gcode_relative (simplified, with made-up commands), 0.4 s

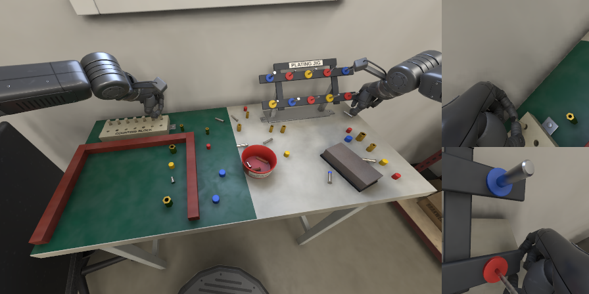R 697 -382 23, 6 13 -99, 91 -42 0, 11, tips 18 29 106, 18 66 108, 6 43 74, -10 40 66, -21 39 59. L 588 273 51, 8 0 -100, -100 0 -8, 0, tips 17 -36 106, 19 -54 108, 7 -45 62, -10 -42 56, -22 -41 51. Base. Camera 161 10 408, 64 9 -76, 12 -99 -2

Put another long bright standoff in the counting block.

T1 G91 G1 X0.1 Y0.7 Z-4.6
T2 G91 G1 X0.0 Y0.4 Z-0.3 A-1.0 B0.0 C0.0 S0.4
